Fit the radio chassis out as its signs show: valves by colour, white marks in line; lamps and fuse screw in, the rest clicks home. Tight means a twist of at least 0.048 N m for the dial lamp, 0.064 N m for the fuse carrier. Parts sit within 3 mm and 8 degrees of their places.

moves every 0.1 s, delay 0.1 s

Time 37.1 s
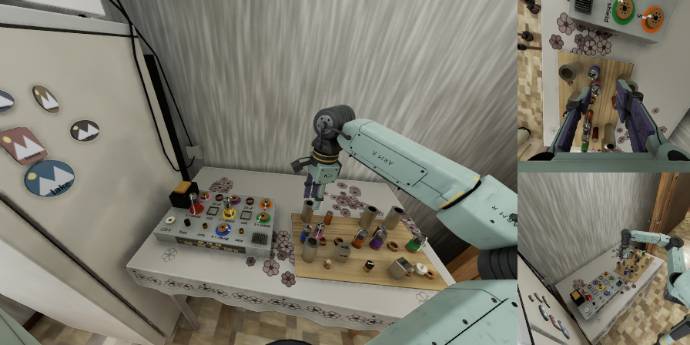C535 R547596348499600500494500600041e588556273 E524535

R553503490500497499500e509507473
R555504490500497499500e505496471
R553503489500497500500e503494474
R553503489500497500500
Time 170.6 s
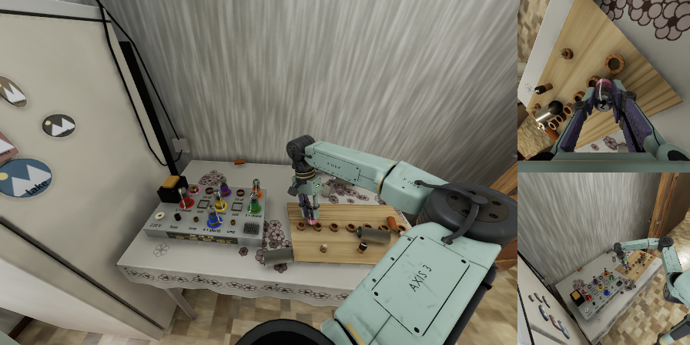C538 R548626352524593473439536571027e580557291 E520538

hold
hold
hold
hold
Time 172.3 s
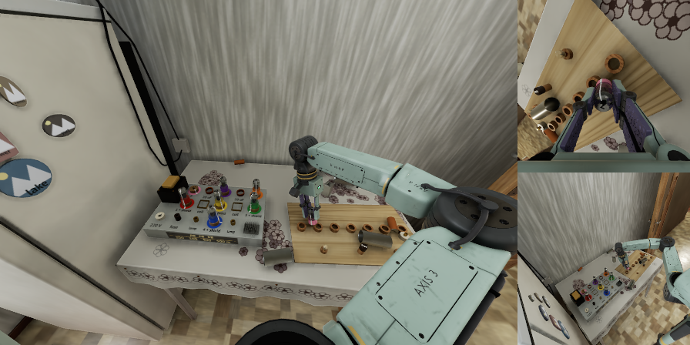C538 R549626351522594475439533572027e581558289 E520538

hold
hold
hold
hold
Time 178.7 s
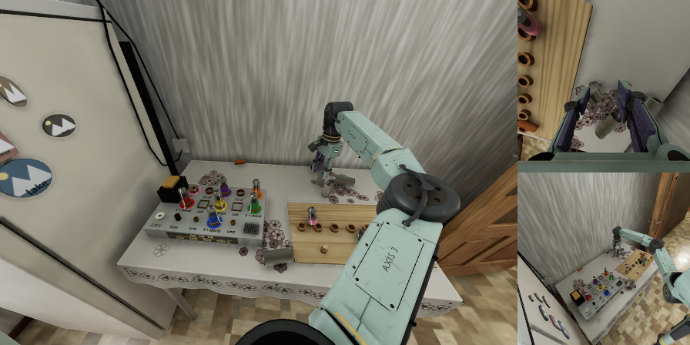C538 R567611393500600500475500597045e572562304 E520538

R509500498500519500500
R509500498500519500500
R508501498500519500500
R508502498500518500500
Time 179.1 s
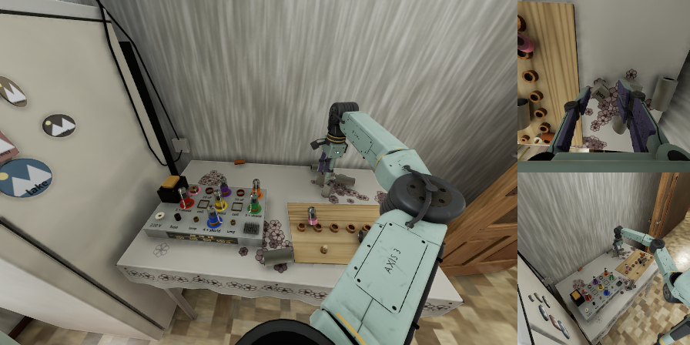C538 R571611392500600500501500600045e573562303 E520538

R508502498500519500500
R508502498500519500500
R508503498500519499500
R509504498500519499500
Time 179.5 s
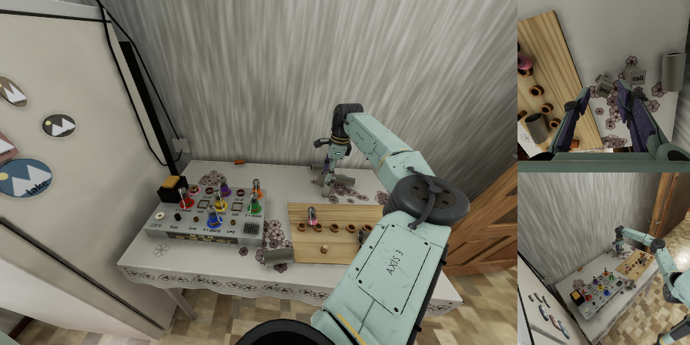C538 R575612391500600500532500595045e573562302 E520538

R508504499500519500500
R506506499500519500500
R504507499500518500500
R502508499500516500500
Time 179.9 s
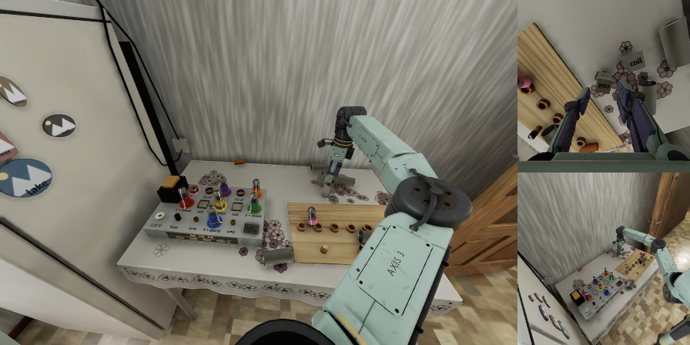C538 R578614391500600500558500581045e574562301 E520538

R501508499500514500500
R500507500500509500500
R500505500500505500500
hold
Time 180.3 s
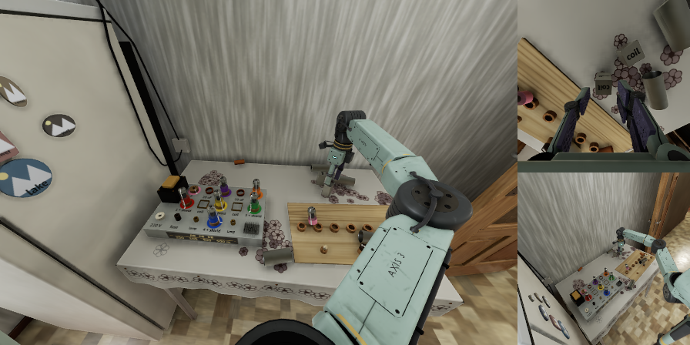C538 R578617390500600499572500570045e575564301 E520538

hold
hold
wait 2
R500506500501498500500
R500514500501497500500
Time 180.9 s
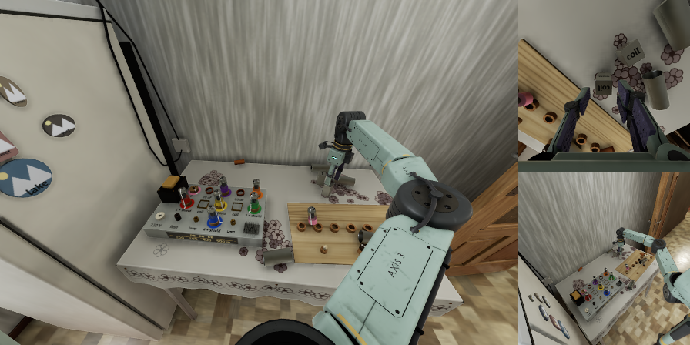C538 R578618390500600499572500569045e575564301 E520538

R501519500500498500500
R500518500
R500514500
R500510500
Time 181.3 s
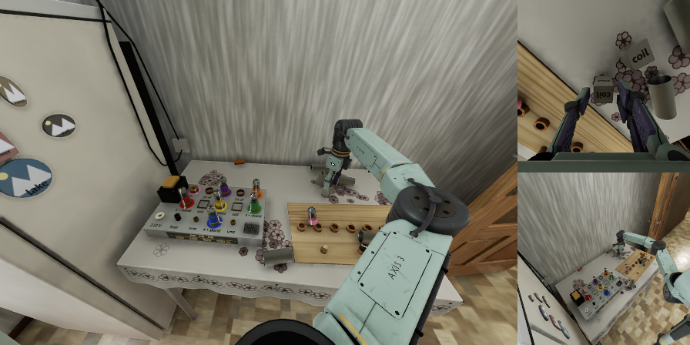C538 R578625390500600500570500571045e576567300 E520538

R500506500
hold
hold
R500500500500500500476
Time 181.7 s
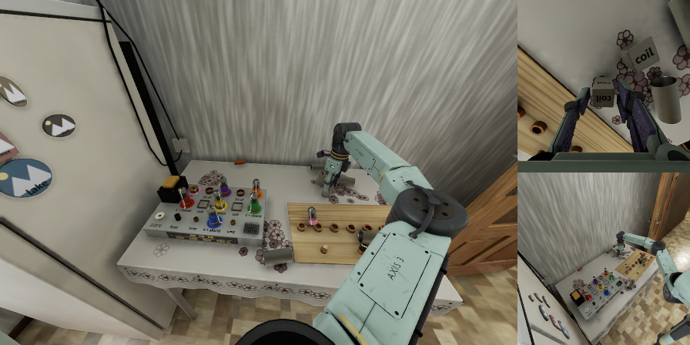C538 R578627390500600500570500571045e576568300 E520538

hold
hold
hold
hold
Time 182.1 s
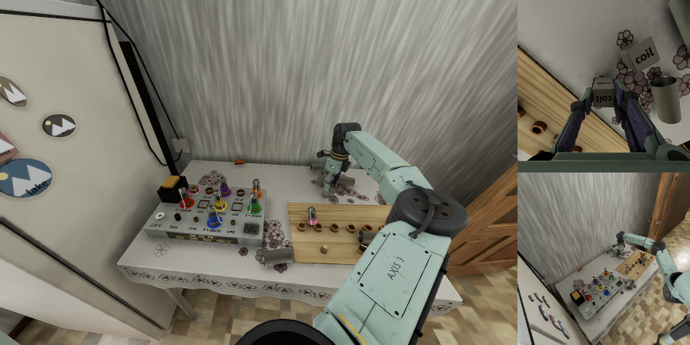C538 R578627390500600500570500571032e576568300 E520538

hold
hold
hold
hold
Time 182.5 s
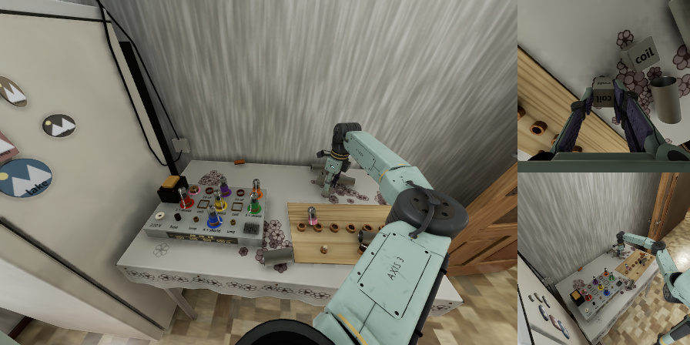C538 R578627390500600500570500571031e576568300 E520538

hold
R500493500
R500486500
R498477499
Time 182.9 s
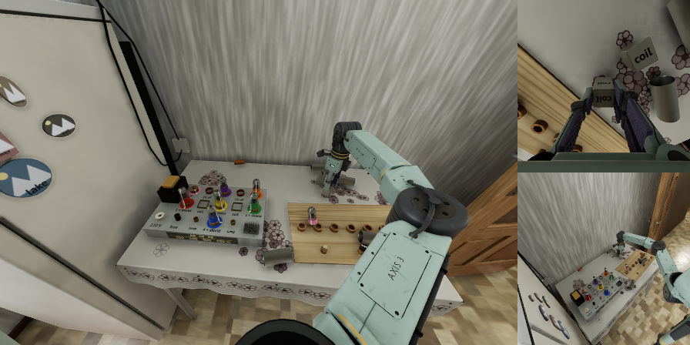C538 R578626390500600500570500571031e576568300 E520538

R495471498500499500500
R486465497500495500500
R476463495500490500500
R468467493499486500500
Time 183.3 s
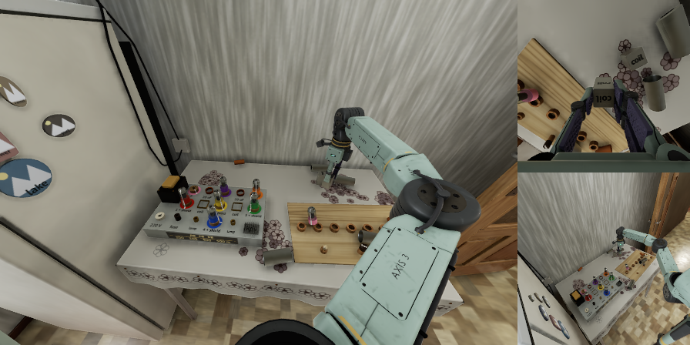C538 R574612389500600500566499575031e575562299 E520538

R464472492499483500500
R460476492500481500500
R459479491500481501500
R458482491499481501500
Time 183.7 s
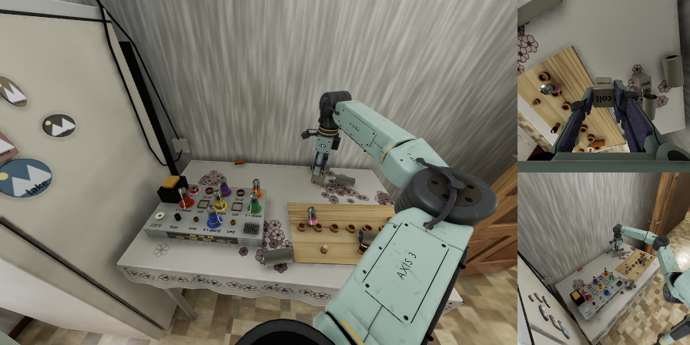C538 R557600386501600501544499590031e574555298 E520538

R456484491499481500500
R454486491500481500500
R454487490500481501500
R455488490499481501500
